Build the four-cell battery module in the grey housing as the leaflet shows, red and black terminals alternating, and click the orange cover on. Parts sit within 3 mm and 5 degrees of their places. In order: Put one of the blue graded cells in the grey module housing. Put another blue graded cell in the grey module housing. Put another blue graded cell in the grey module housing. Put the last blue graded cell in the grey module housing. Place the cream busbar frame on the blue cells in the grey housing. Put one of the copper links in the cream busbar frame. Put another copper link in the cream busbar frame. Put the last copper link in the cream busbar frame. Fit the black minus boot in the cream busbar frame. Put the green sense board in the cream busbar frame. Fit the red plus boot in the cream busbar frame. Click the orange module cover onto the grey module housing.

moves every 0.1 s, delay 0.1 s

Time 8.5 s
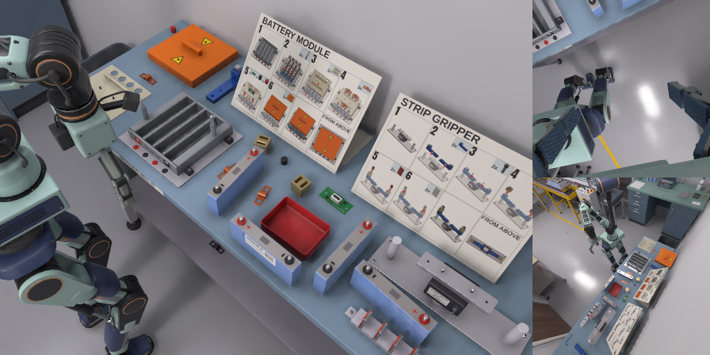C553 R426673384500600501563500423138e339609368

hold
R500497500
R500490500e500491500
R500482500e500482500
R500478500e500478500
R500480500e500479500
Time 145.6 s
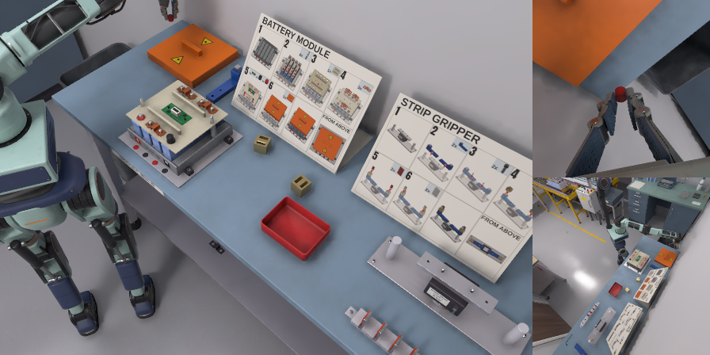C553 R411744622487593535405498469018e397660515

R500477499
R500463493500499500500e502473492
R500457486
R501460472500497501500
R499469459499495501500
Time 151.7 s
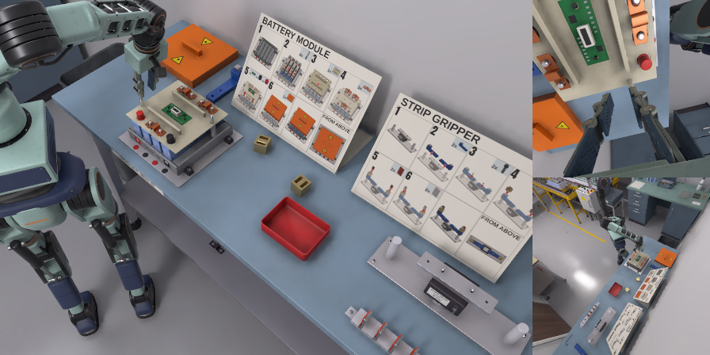C553 R414723505476595519433498425030e400618416

R512499550497500495500
R513500550497500495500
R513500550497500495500
R512500550497500495505
R512500550497500494500
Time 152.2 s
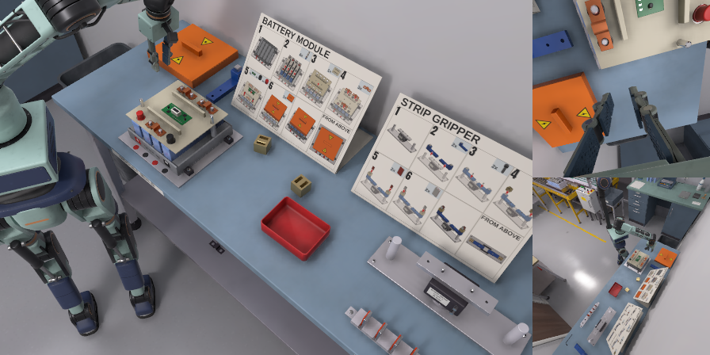C553 R420723533484598513434498425030e409619444

R513500549497500494503
R513500550497501495500
R512501550497500495500
R512500550497500495500
R512500550497500494500
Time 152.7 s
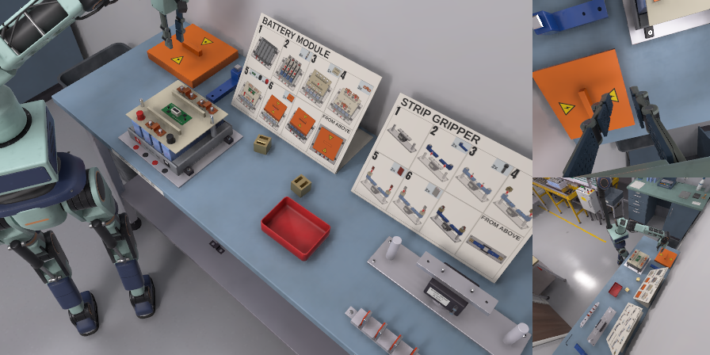C553 R427723560491599506434498425034e411627472

R513505549497500494500
R512510546498500495505
R509518536498500496500
R506525523499500497500
R504523511500500498497
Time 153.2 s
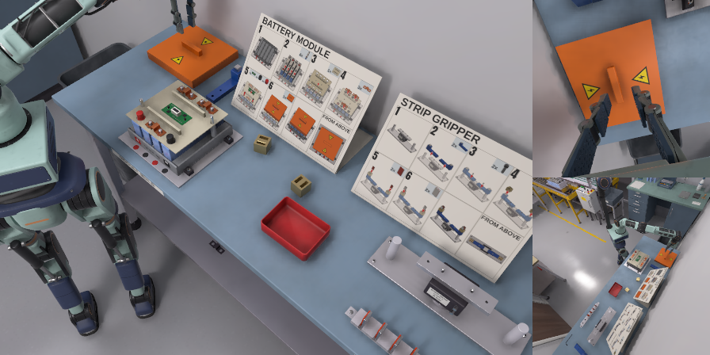C553 R432729584498600500433499425039e404643500

R503516504
R502508501
R501503500
hold
hold
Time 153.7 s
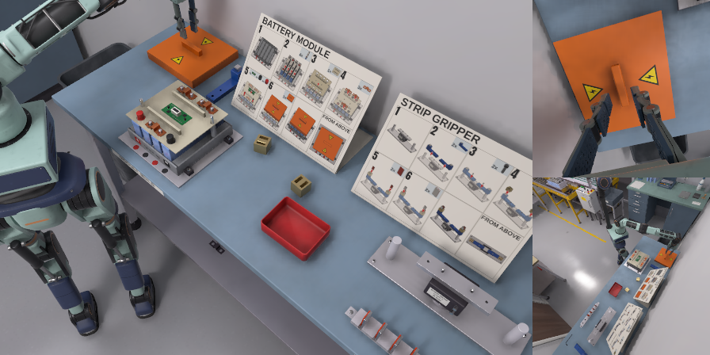C553 R433735586500600500433500425036e403649505

hold
hold
R500506500
R500514500
R500520500
R500522500
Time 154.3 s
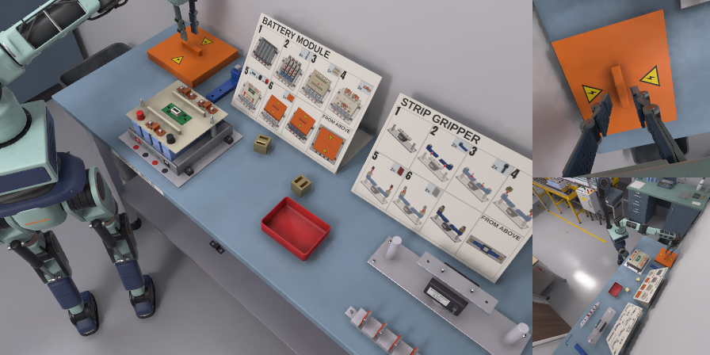C553 R433737586500600500433500426036e404650505

R500522500
R500520500
R500516500
R500512500500501499500
hold
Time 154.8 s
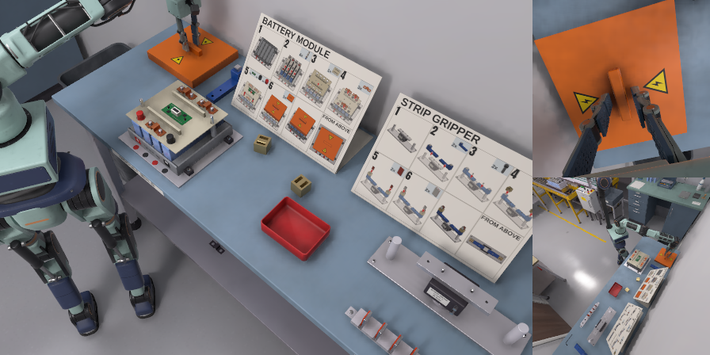C553 R433748586500600500433500426036e404656506

hold
hold
R500500500500500500472
hold
hold
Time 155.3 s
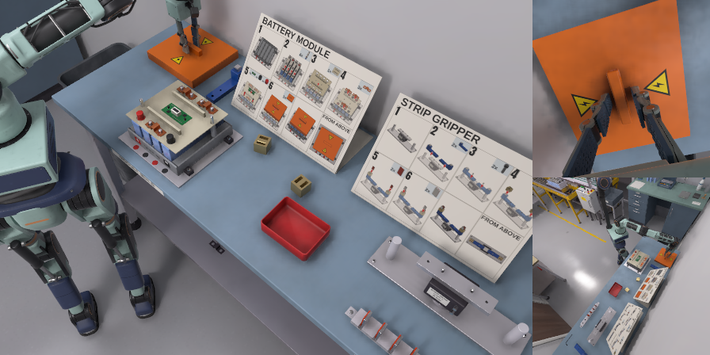C553 R433750586500600500433500426034e404656506

hold
hold
hold
R500498500
R500490500
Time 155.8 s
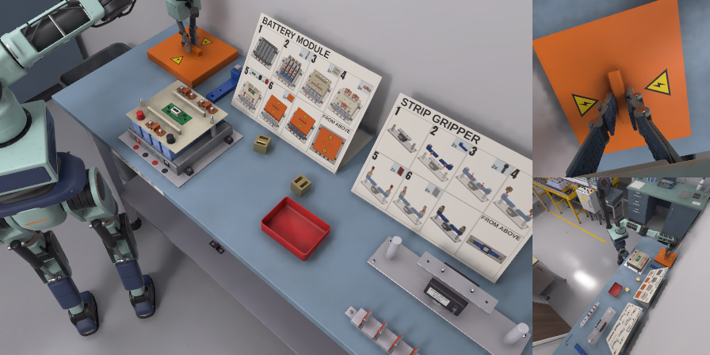C553 R433750586500600500433500426017e404656506

R500480500
R500470500
R501467500
R501471500
R500481500
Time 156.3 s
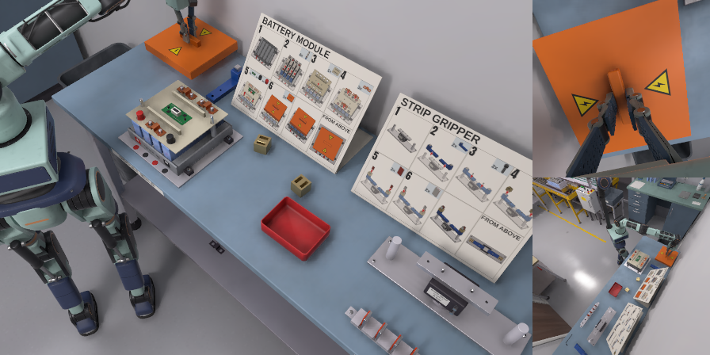C553 R433739586500600500433500426017e404650505

R499491500
hold
R500499500
hold
R500498500
R500489500
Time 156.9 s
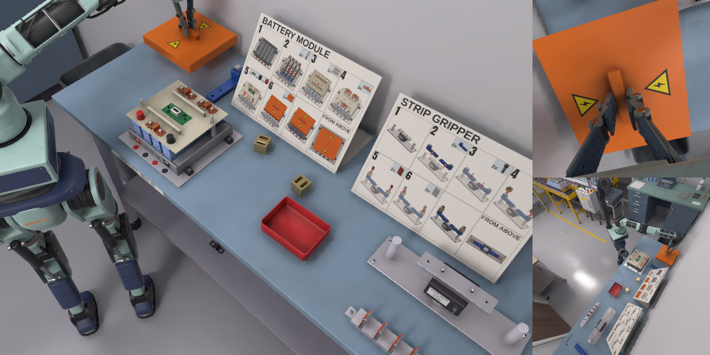C553 R433734586500600500433500426017e403648504

R499478499
R496465496
R492458490
R485464479
R478477466
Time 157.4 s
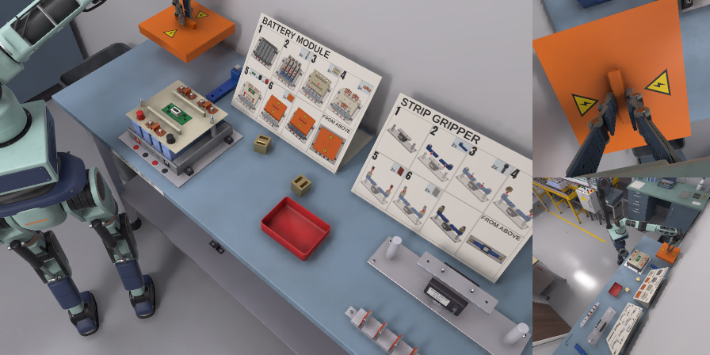C553 R431720584501600500433500426017e402640501

R483490454
R491497448
R498500445
R502500446
R505500445
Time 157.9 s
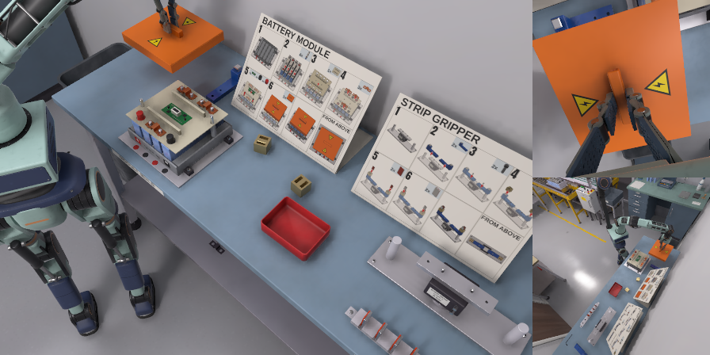C553 R424714560501600500433501426017e405620477

R507499445
R508499446
R508500447
R508500446
R507499446499500500500
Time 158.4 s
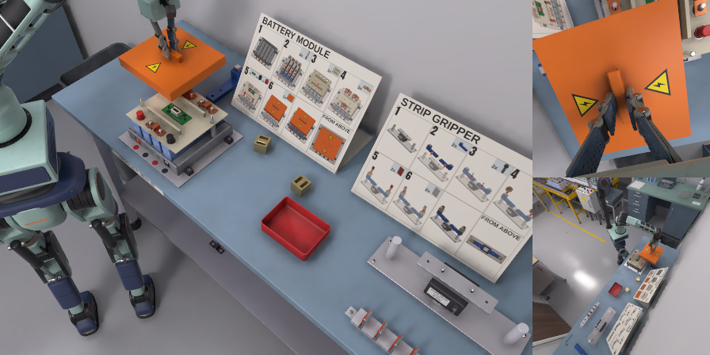C553 R428714530501600500433501426017e401610453

R507499446e487490462
R507500448
R508500453
R506499460
R504499471
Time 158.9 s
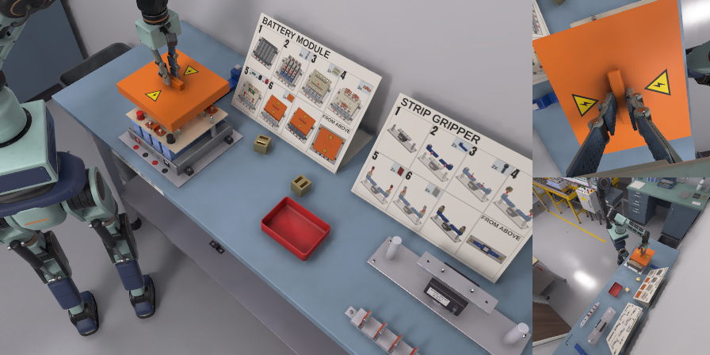C553 R432714502502600500433501426017e393604432

R502500482
R502500491
hold
hold
hold
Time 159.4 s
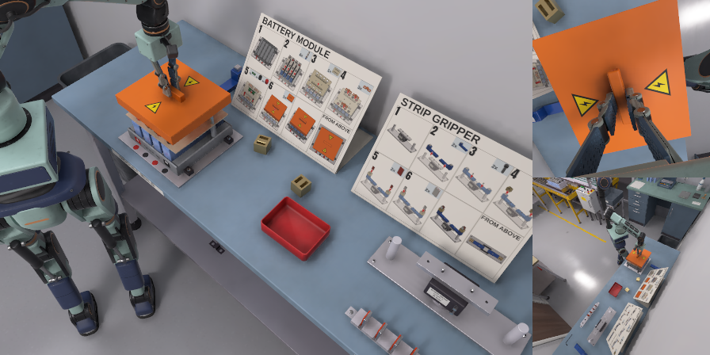C553 R434714493501600500433501426017e390603427

R500504500
R500509500
R499511500
R499512500499500499500
R500512499
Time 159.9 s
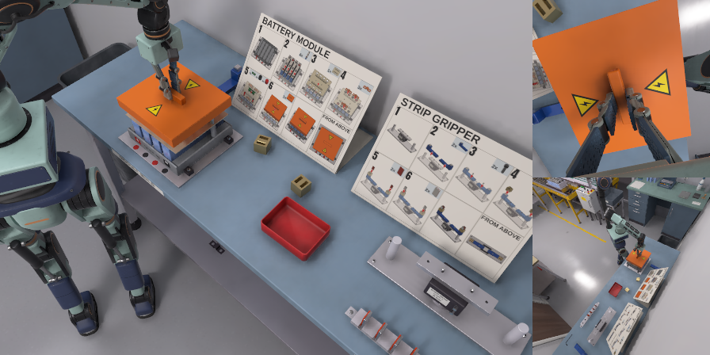C553 R434717493501600500433501426017e392604428

R500510500
R500508500
R500507500
R500506500
R500506500
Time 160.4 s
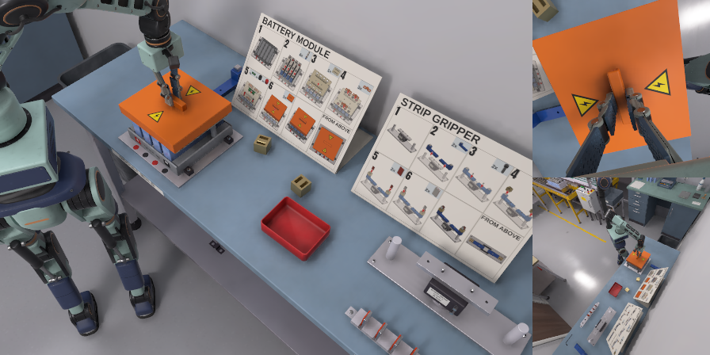C553 R433723493502600499433501426017e394606429

R500506500
R500505500
R500505500
R500505500
R500505500
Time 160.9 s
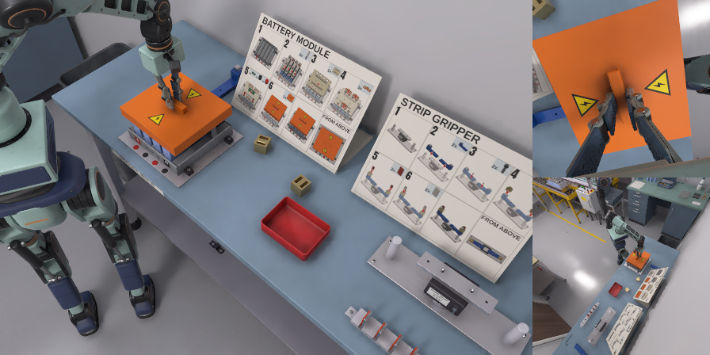C553 R434725493502600499433501426017e396608429

R500505500
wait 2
R500501500
R500498500
hold
R500497500
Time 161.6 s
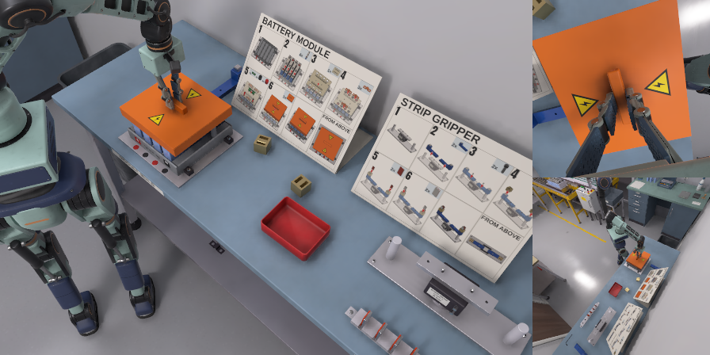C553 R433726492501600499433501426017e396607429

hold
hold
R500498500500501499514
R500498500500501499506
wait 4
R499499500499500500500
hold
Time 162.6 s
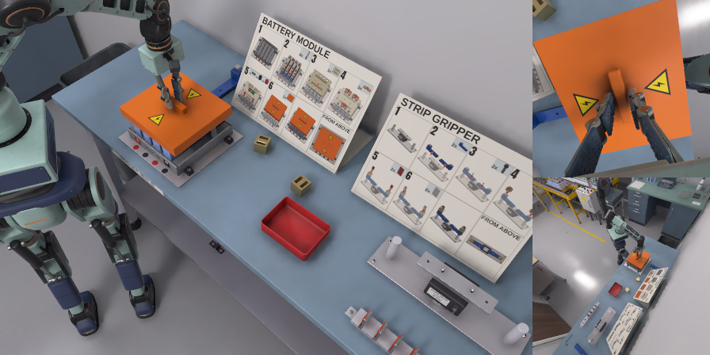C553 R434725493502600499432501426024e395607429

R500501500500500500500
hold
hold
hold
R500490500
R500480500500500500519
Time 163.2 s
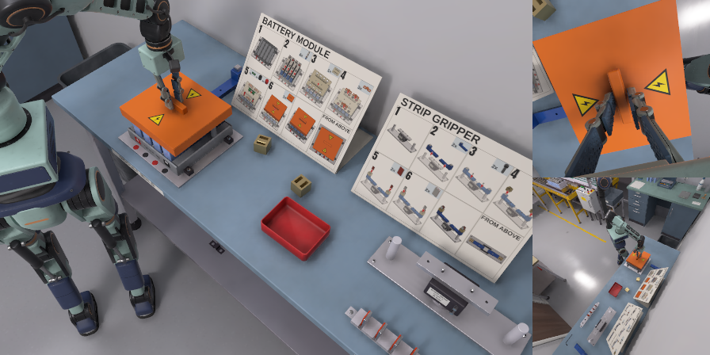C553 R433725493502600499432501426023e395607429

R500470499e487491494
R500462500500500500540
R501456500500500500532
R500455500500500501536
R500458500
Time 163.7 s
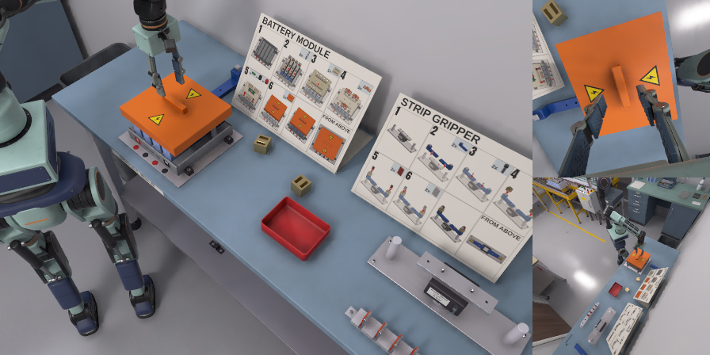C553 R433708492503600499433501426062e387601427

R500464500500500500514
R500474500
R500483500
R501492500499501501500
hold
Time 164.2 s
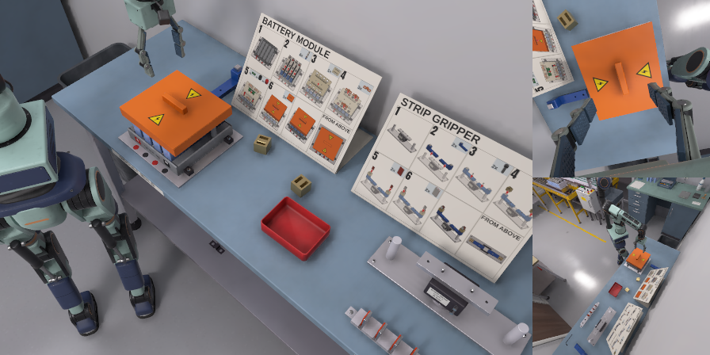C553 R433691493503600500433502426090e379596427

R500500500
hold
hold
hold
hold
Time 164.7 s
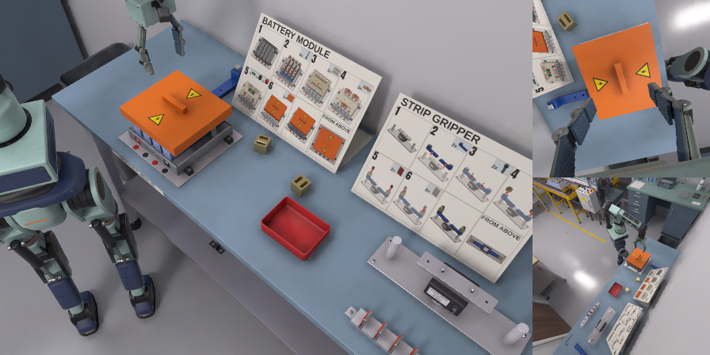C553 R433690492502600499432500427090e379596427

hold
hold
hold
hold
hold
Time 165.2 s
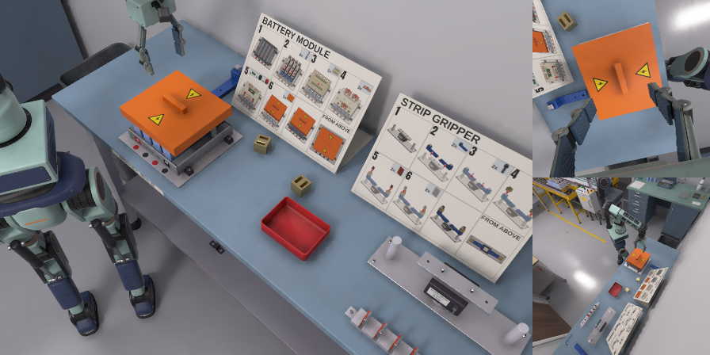C553 R433690492502600499432500427090e379596427

done
